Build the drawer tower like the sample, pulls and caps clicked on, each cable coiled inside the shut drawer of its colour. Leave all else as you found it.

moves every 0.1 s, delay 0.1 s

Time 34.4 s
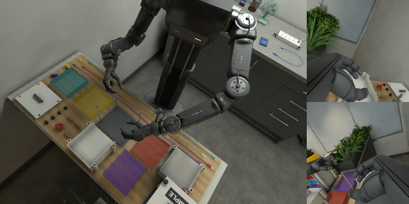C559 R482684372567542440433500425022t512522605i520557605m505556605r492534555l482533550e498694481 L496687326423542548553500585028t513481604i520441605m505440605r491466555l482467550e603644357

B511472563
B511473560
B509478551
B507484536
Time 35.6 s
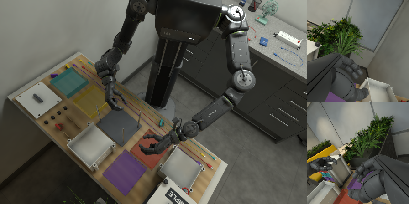C559 R489685353579542456452500412022t512522605i520557605m505556605r492534555l482533550e480694462 L514687311414542529532500595028t513481604i520441605m505440605r491466555l482467550e612644367

hold
R495499501501500502500
R486500500503501505500
R470502498505502510500
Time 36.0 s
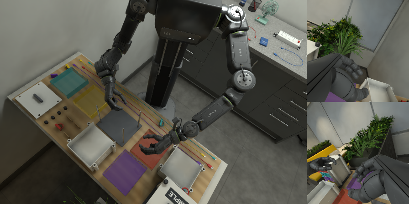C559 R488685353579544456452500412022t512522605i520557605m505556605r492534555l482533550e480694462 L514687312414542529532500595028t513481604i520441605m505440605r491466555l482467550e612644367

R456503497508503515500
R442504497510503520500
R434505496512504522500
R430506496513505524500
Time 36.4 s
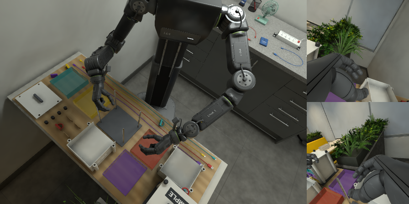C559 R472687351568561459449499414022t512522605i520557605m505556605r492534555l482533550e470691459 L514687311414542529532500595028t513481604i520441605m505440605r491466555l482467550e612644367

R430508496514505524500
R433515496514505523500
R437523495513505522500
R442534496512504520500
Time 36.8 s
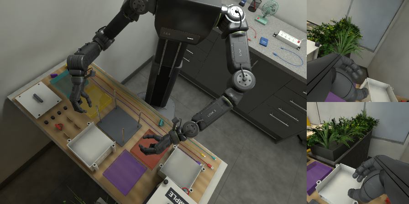C559 R444693349542585470444498417022t512522605i520557605m505556605r492534555l482533550e454681452 L514687312414542529532500595028t513481604i520441605m505440605r491466555l482467550e612644367

R446542496512504519500
R449549496512504518500
R450552496511504518500
R452553496511504517500
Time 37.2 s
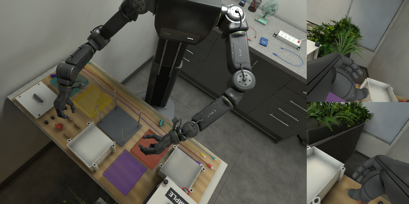C559 R426708348524595480441498419022t512522605i520557605m505556605r492534555l482533550e451678448 L514687312414543529532500595028t513481604i520441605m505440605r491466555l482467550e612644367

R454551496511504516500
R461544497510503514500
R469535498508502512500
R481523499505501509500
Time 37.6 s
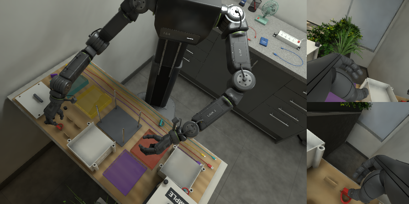C559 R409725346506599491439497421022t512522605i520557605m505556605r492534555l482533550e451676439 L514687311414543529532500595028t513481604i520441605m505440605r491466555l482467550e612644367

R490513500
hold
hold
R502500500500501501500
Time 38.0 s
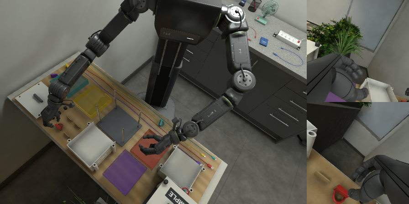C559 R404730346500600495438496421022t512522605i520557605m505556605r492534555l482533550e451675434 L514687312414542529532500595028t513481604i520441605m505440605r491466555l482467550e612644367

hold
hold
hold
hold
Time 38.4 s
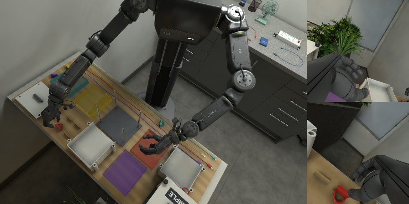C559 R404730346500600495438496422022t512522605i520557605m505556605r492534555l482533550e452675433 L514687312414542529532500595028t513481604i520441605m505440605r491466555l482467550e612644367

hold
R502498502
hold
hold
R502499501
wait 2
R502502502499499500500
R501508503
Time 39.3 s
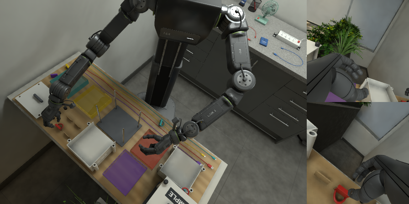C559 R405730346500600495438496422022t512522605i520557605m505556605r492534555l482533550e452675434 L514687312414542529532500595028t513481604i520441605m505440605r491466555l482467550e612644367

R501516503498498501500
R500522503498498501500
R500524503498498501500
R500522502498498501500
